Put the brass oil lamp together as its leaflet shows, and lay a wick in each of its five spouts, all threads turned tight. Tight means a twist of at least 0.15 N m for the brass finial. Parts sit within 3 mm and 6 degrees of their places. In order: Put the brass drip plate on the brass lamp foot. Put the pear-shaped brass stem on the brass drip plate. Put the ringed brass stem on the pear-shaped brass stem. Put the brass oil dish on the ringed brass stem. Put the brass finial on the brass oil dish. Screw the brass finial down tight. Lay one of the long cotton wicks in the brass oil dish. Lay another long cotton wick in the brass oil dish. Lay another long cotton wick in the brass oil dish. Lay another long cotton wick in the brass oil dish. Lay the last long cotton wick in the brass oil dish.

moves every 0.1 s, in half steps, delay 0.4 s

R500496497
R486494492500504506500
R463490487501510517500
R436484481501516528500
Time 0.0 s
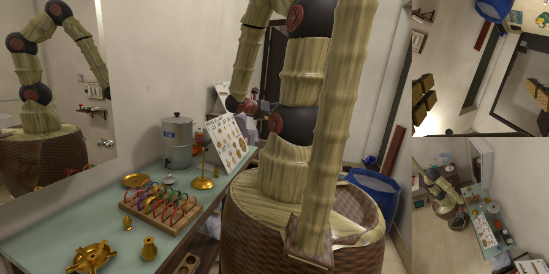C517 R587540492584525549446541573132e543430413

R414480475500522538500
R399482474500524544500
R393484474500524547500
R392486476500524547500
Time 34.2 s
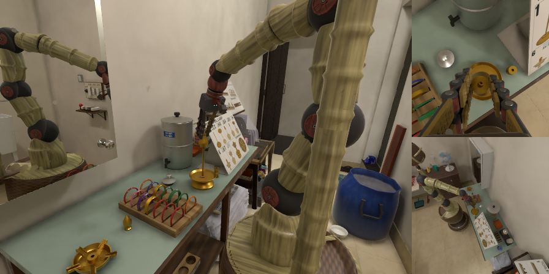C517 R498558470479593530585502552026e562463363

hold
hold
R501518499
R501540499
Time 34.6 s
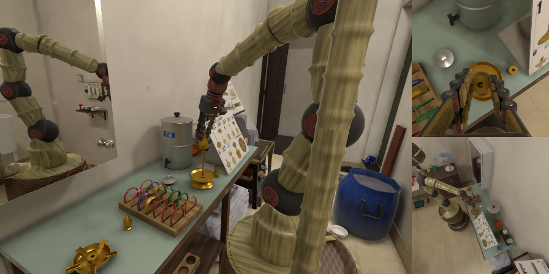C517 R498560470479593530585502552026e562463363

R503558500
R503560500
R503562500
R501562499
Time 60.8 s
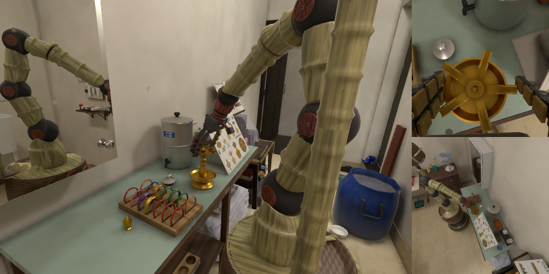C517 R498578473467590529566500575108e558464370

hold
hold
hold
R511474491
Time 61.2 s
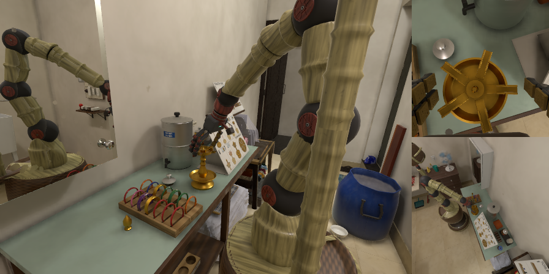C517 R498578472467590528566500575132e557464370

R518450481
R510434463500498500500
R491438445500492497500
R462456429500478492500
R441478420498466487460
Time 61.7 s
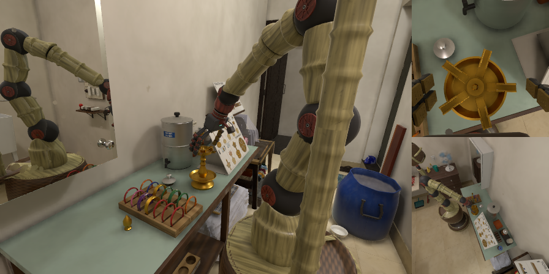C517 R500572470467590529566500575132e559464365

R426494415498458485460
R423498415498456485460
R423500412497456486500
R423500412498456487460
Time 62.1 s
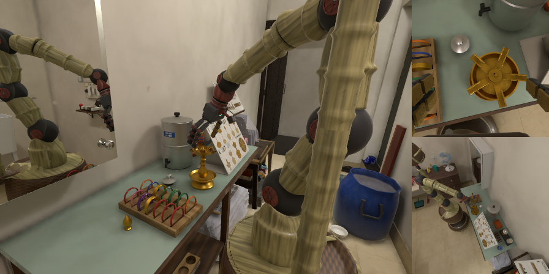C517 R493564458468592525555497583132e566464357

R422498414498454487460
R423500412497454486460
R422508414495454487460
R423518415497456486462
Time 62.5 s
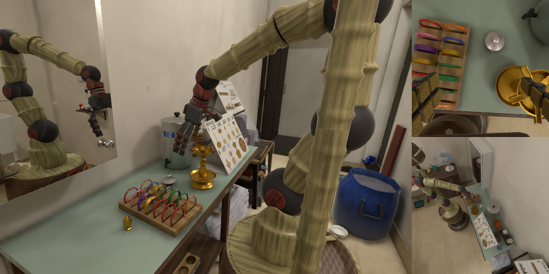C517 R475564438474595515523491597108e569463363

R428532416497456486500
R431546422497456486500
R438562429497454486500
R443572436498454487500
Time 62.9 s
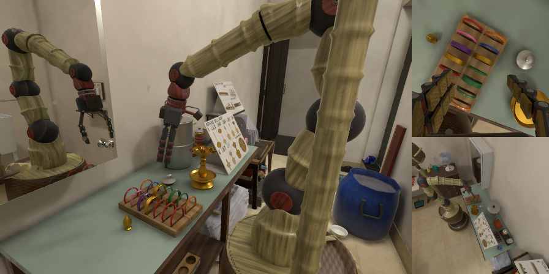C517 R461566423480598508495491599076e562462372

R448578438497456489500
R453576445497460489500
R462566453498466490500
R468552462498472493500
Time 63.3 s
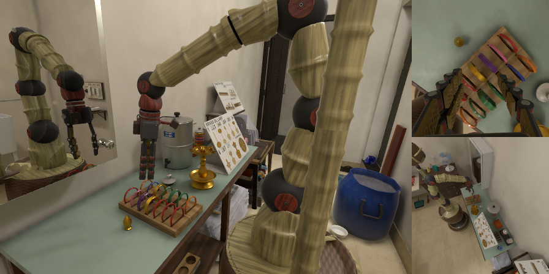C517 R447578408490599503463493593056e544463379

R478538471498478496500
R485526481498484496500
R493512490
hold
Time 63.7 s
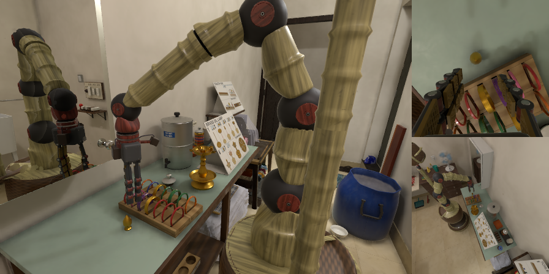C517 R437593397499600501440499580056e527467381

hold
hold
R503498500
hold
